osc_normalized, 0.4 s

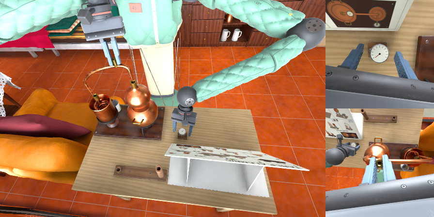R 604 -48 454, 34 6 -94, 19 -98 0, 14. L 658 178 53, 30 -9 -95, -31 -95 0, 68. Camera 1022 148 762, -58 -8 -81, -3 100 -8

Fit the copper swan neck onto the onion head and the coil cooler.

[-0.072, -0.026, -0.082, 0.000, 0.000, 0.000, 0.86, 0.003, 0.000, -0.003, 0.000, 0.000, 0.000, -0.23]
